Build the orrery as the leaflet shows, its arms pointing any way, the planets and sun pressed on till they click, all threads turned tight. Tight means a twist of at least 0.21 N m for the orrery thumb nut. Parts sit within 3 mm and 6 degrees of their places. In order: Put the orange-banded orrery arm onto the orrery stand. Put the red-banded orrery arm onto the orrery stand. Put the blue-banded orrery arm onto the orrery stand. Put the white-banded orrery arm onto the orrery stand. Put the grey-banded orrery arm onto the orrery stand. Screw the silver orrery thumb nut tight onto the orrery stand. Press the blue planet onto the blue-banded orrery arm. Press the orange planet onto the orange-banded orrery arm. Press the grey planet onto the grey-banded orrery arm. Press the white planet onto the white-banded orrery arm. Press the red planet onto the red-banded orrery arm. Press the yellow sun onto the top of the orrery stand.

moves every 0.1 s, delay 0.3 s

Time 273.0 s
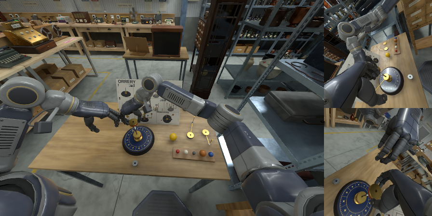C546 R463609333500600500401500488038t515519624i524573625m506571625r490543556l478542551e558579313 L443591313500600500411500455058t515490625i524417625m506416626r490460566l479461560e380589259

R500512498
R501516499
R501522499
R501527499t505529492i498484496m499487496e501511496
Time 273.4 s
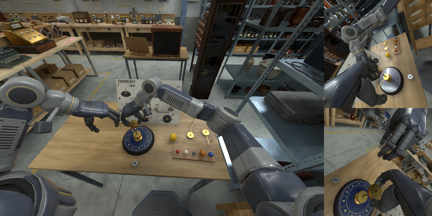C546 R462614333500600500401500488038t515519624i524573625m506571625r490543556l478542551e558581312 L443591313500600500411500455058t515490625i524417625m506416626r490460566l479461560e380589259

R501529499
R501529498
R501526498
R501519498
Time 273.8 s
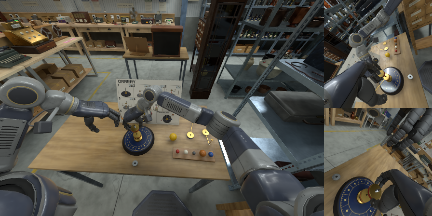C546 R462625333500600500401500488038t516519624i524573625m506570625r490543556l478542551e558586310 L443591313500600500411500455058t515490625i524417625m506416626r490460566l479461560e380589259

R501512498t502530491m500489496
R501505498
hold
hold
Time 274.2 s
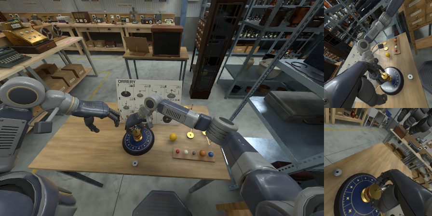C546 R462635333500600500401500488037t517519624i524573625m505570625r490543556l478542551e558591308 L443591313500600500411500455058t515490625i524417625m506416626r490460566l479461560e380589259

R501500499t501522495i498488498m500491498
Rt501508499i499496499m500497499
R501499499t500499500i500501500m500501500
R501497499t500498500i500502500m500502500
R501486499t500497500i500503500m500503500
R501472499t500496500i500504500m500504500e501485507
